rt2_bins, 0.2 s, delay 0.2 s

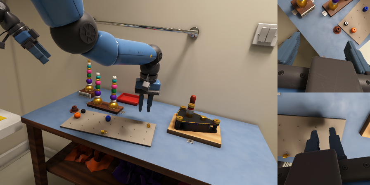R 552 -328 80, 3 3 -100, 44 -90 -1, 24. L 464 120 230, 45 -45 -77, -70 -71 0, 94. Camera -67 -547 399, 86 35 -36, 41 -91 10

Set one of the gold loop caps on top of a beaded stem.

0 127 124 124 126 132 131 191 128 128 128 128 128 128 0
